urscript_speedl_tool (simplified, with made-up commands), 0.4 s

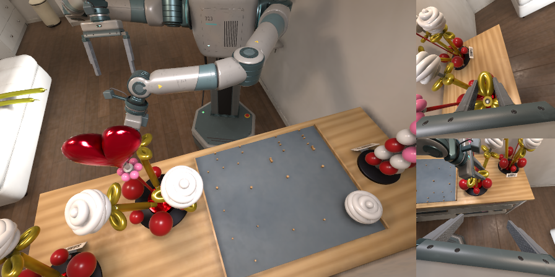R -390 485 618, 2 87 -50, -100 0 -3, 128. L -336 607 332, -42 79 -44, -25 36 90, 42. Base. Camera 882, -5 85 52, 100 6 0

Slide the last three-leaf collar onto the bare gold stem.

right: speedl(in_tool([0.000, 0.000, 0.000, 0.00, 0.00, 0.00]), a=5)
right: rq_move(0)
left: speedl(in_tool([-0.006, -0.001, 0.012, 0.02, 0.00, 0.01]), a=5)
left: rq_move(123)
set_base([0.000, 0.000, 0.000])
